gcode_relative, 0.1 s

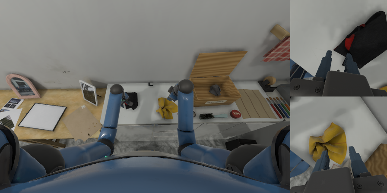R 509 -176 189, 36 9 -93, 81 -52 26, 47. L 503 161 71, 10 -3 -99, 69 -71 10, 32. Base. Head 0 58. Camera 99 0 832, 53 0 -85, 0 -100 0

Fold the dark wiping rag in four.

T2 G91 G1 X-0.1 Y-0.7 Z-2.6 A-0.5 B0.5 C3.1 S31.8
